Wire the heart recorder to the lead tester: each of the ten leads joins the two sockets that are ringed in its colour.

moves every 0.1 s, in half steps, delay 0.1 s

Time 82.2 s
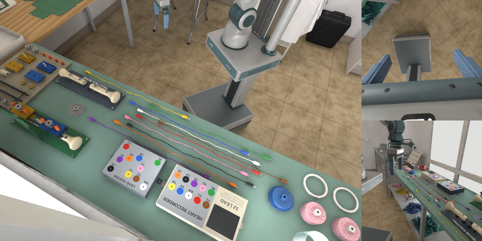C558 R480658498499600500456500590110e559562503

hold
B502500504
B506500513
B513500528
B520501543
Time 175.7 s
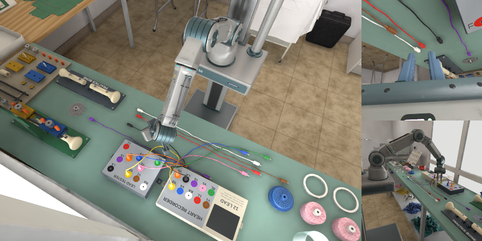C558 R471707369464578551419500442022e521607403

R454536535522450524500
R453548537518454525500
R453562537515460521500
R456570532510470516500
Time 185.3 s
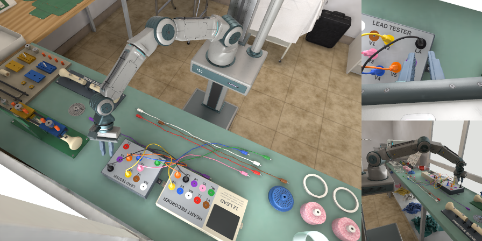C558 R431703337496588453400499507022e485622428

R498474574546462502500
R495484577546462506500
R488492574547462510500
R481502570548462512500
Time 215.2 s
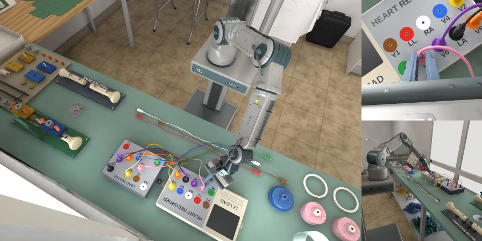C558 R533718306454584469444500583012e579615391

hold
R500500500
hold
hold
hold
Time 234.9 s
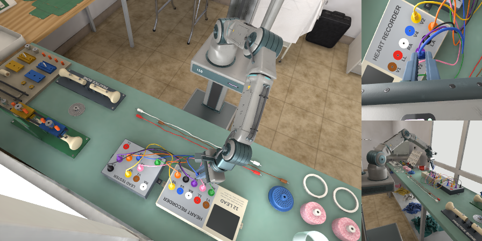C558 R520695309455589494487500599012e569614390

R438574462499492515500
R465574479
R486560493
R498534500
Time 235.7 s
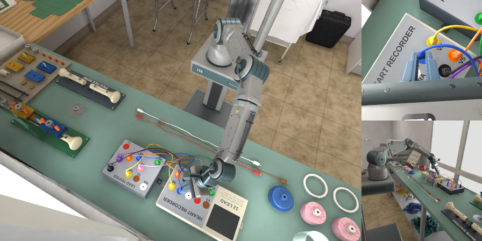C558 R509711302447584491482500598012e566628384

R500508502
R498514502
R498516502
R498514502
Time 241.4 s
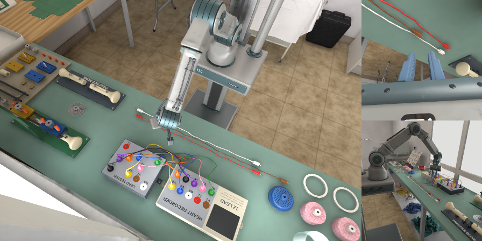C558 R484703378477585547410500457022e526595410

R466524557526450517500
R467526556525452519500
R465530555521452522500
R461536556518450525500
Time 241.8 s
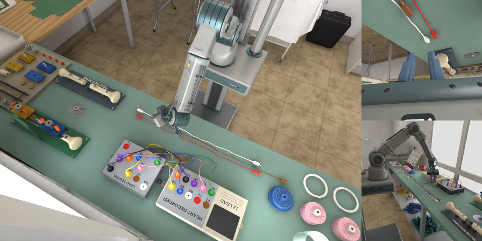C558 R478708389453573549428500431022e530595407

R462544558516454525500
R460562558513462520500e523554454
R460572550507472515500e506568454
R469568534504484507500
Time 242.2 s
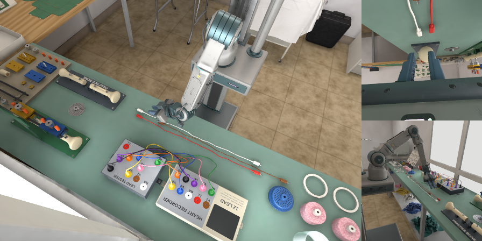C558 R470717401428558538454500411022e537602400

R481552515501494504500
R491526504
hold
R500500500
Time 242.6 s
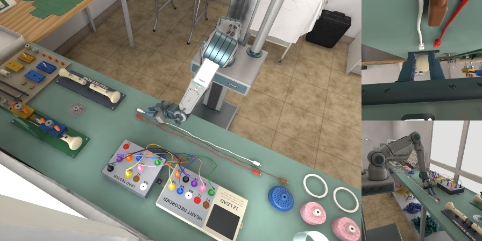C558 R465728405423554534460500408022e536613394

hold
R495502503500500500503
R480504511500502500500
R467506516500504500500
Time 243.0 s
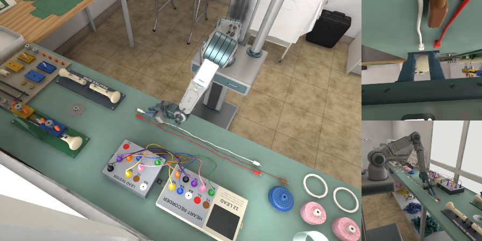C558 R465729405423554534460500408025e535613394

R459508517500506500500
R463512518
R471522515500502500500
R478526511
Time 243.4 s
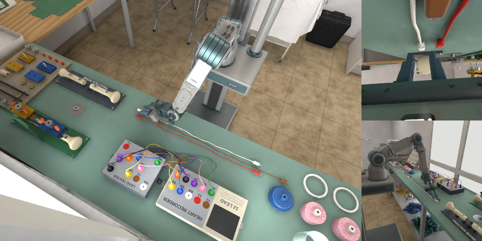C558 R457730409424554536457500410025e530616394

R483524508
R489516505
R495508503
hold
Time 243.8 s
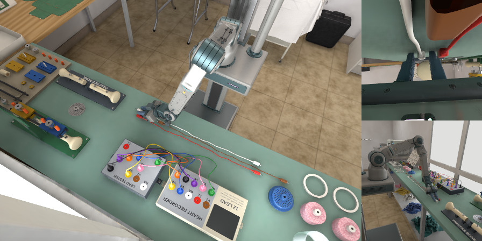C558 R453735411424554536457500410025e527621393

hold
R498504502500500498475
hold
hold
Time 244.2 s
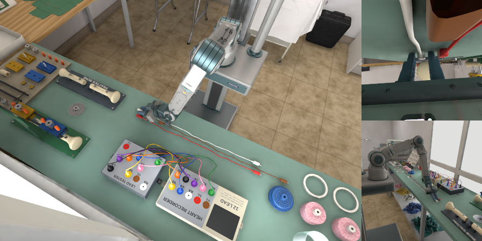C558 R453735411424554536457500410012e527621393

hold
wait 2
R498472500
R499440494499502496500
R504410472495510489500
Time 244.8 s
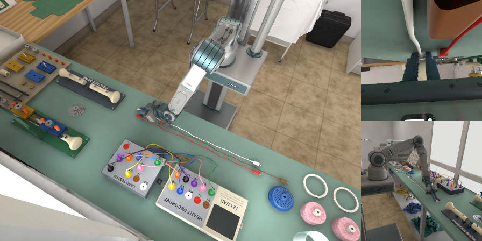C558 R453733411424555536457500410012e527619394

R509400449489520480500
R509412432483528471500
R512432426478534466500
R514450417474536465500
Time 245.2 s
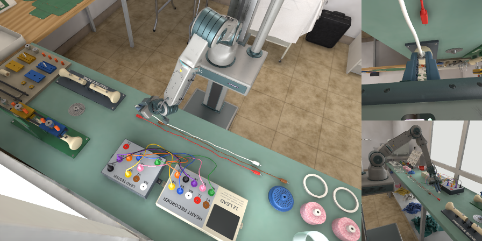C558 R454714402437566540446500416012e525600407

R515458413470536466500
R515464411468536466500
R514468409464536469500
R514474409463536471500
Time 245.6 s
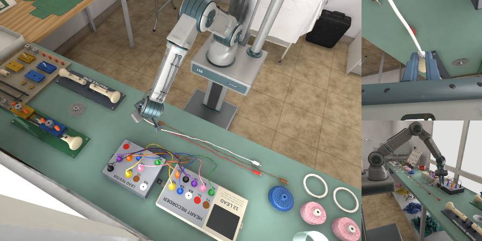C558 R458704381470589535424500435012e513596417

R514478409461538474500
R514480407462538476500
R514484405461536480500
R516488404457536483500
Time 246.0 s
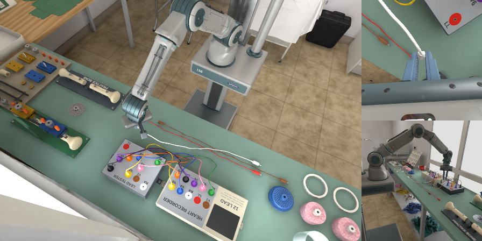C558 R460699365491598517411500455012e508599419

R516490404456536485500
R516492404456536487500
R516496404455538492500
R516502404454538494500
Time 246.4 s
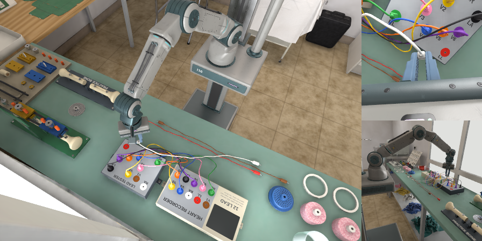C558 R463696344503599487402500479012e504602420

R515506402454536498500
R516518396459534499500
R519532391464530502500
R517556402474520502500
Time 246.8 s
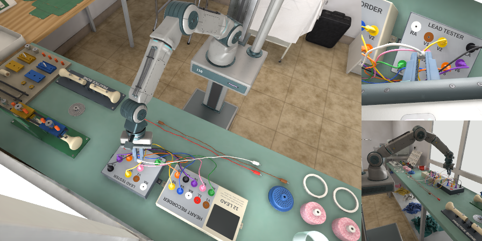C558 R466697324498590457400500504012e504604418

R512574424486510503500
R507574456494506501500
R504560483498502500500
R502534500
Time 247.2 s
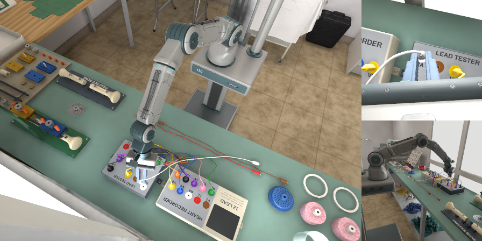C558 R469710307492584446401500514012e505617409

R500514502
hold
hold
hold
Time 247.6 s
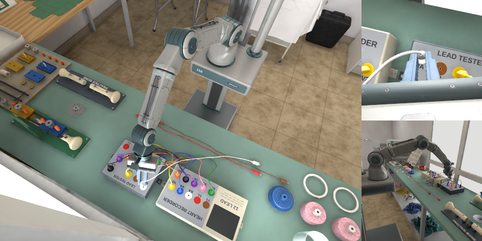C558 R469714307492584446401500514012e504620408

hold
R502502500
hold
hold
hold
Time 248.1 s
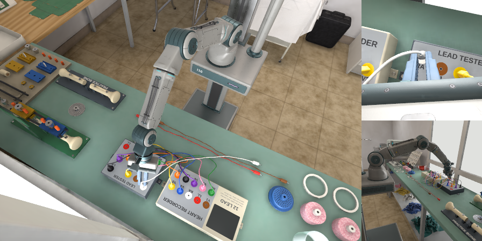C558 R469714307492584446401500514012e504620408

R500504500
R500510498
R500514498
R500516500
R500514500
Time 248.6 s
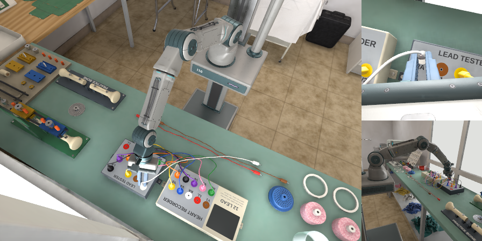C558 R469717307492584446401500514012e504622407

R500516500
hold
hold
hold
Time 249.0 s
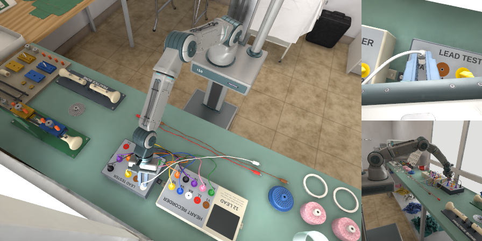C558 R469718307492584446401500514012e504623407

R500516500
R500524500
R500528498
R500534498
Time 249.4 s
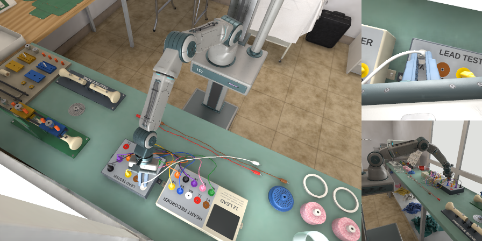C558 R469719307492583445401500514012e504623407

R500532498
R500524498
R500512498
R500500498
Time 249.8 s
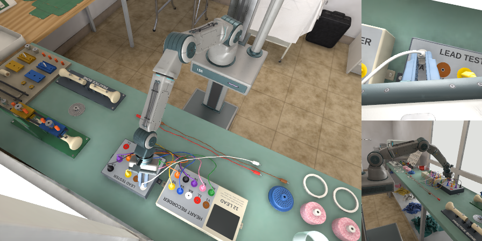C558 R469720307492583445401500514012e503624407

R500498498
hold
hold
R498498500500500500510
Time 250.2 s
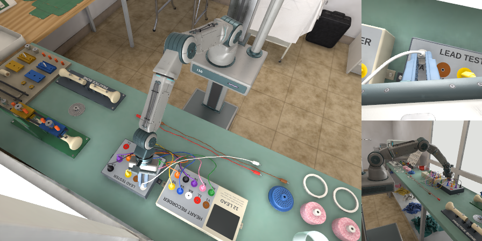C558 R469720307492584446401500514012e504624406

hold
R500498500
hold
R503486505
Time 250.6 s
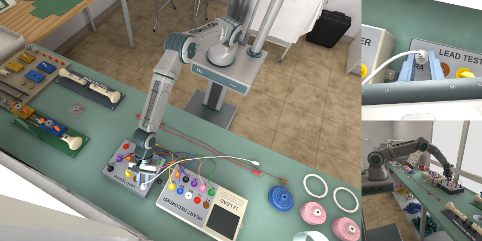C558 R469720307492584446401500514022e504623406

R504458520
R520430534502504500500
R544412550506508499500
R569420554516518497500
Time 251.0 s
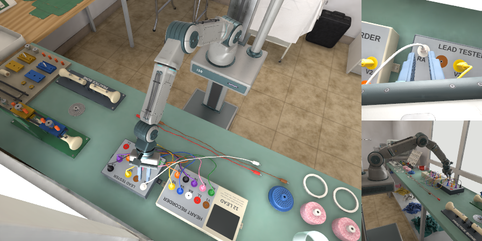C558 R473707314491585448401500517022e508609411

R584440553525530494500
R590462544533538491500
R586476538534544488500
R584486535535546484500
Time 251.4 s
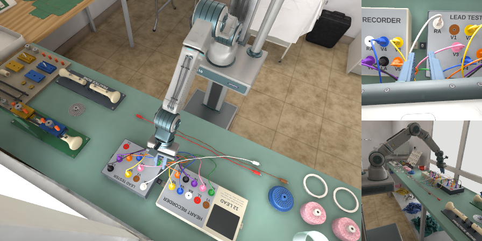C558 R489698322487593465407501537022e526596409

R585490532535546482500
R587496530533546480500
R589500530530546477500
R588504528527544474500
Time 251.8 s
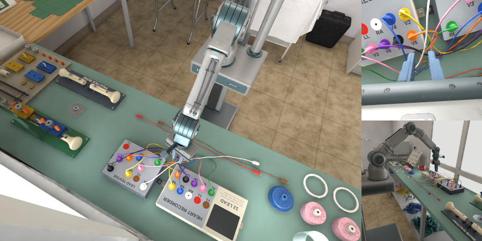C558 R507696329493599491425500566022e541594404

R586506526525544472500
R588508526524544470500
R588508526522544469500
R587512524517544467500
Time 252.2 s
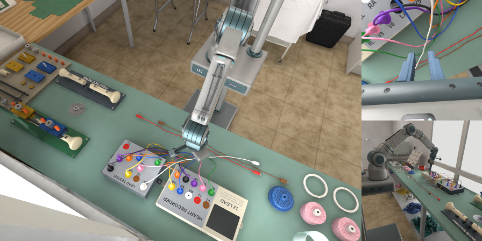C558 R526698334514599508450500587022e545597402

R587514522513544466500
R587516522510544463500
R585516522508546463500
R584520520506546462500
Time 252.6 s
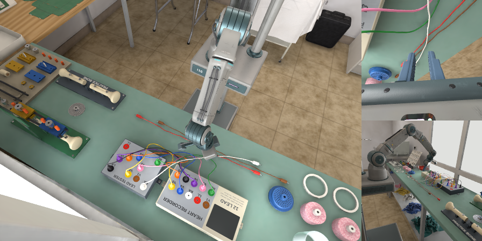C558 R546701340544590507485500599022e543596402

R586522518502544463500
R584524516498544464500
R584526516496544464500
R585532516492544463500
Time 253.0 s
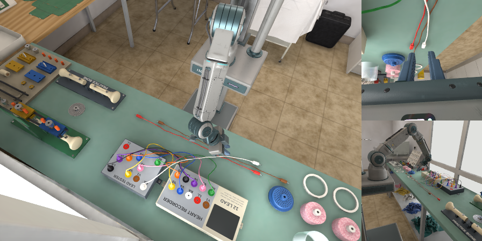C558 R564707343566574488517500598022e537595405

R587540513490544463500
R585552512489538470500
R582568508489530478500
R568576503493520485500
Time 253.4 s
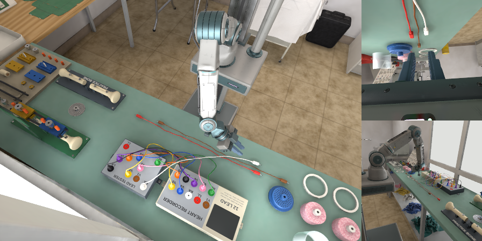C558 R580716345574559467541500591022e528601404

R545570498
R523550495498502498500
R508524498
R500506500
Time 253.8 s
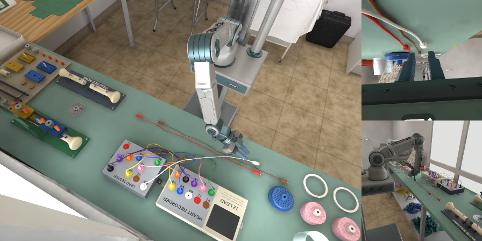C558 R589728345574554461547500588022e523617397

hold
hold
R515502493500494500503
R531506485500486500500
